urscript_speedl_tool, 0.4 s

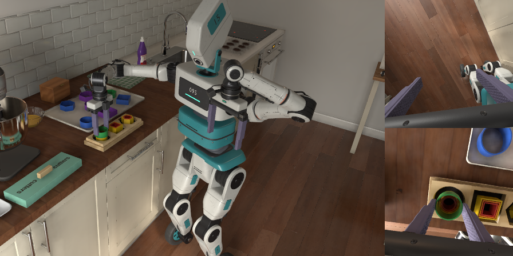R -359 942 1570, 0 100 0, 47 0 88, 62. L 172 707 1182, 0 100 0, -66 0 75, 128. Base. Camera 1017, 4 50 87, 100 -8 0

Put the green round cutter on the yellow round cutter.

speedl(in_tool([0.001, 0.001, 0.024, 0.00, 0.00, 0.00]), a=5) # right
rq_move(148) # right
speedl(in_tool([0.000, 0.000, 0.000, 0.00, 0.00, 0.00]), a=5) # left
rq_move(0) # left
set_base([0.000, 0.000, 0.000])
